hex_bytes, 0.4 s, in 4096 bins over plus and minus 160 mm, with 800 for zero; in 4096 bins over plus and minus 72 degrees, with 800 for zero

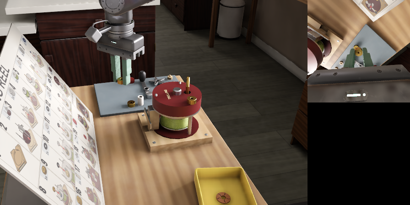R -79 414 781, 0 100 0, -85 0 53, 19. Camera 515, 0 53 85, 100 -1 0

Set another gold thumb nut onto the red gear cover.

8C96015C07FF8052A0FFF
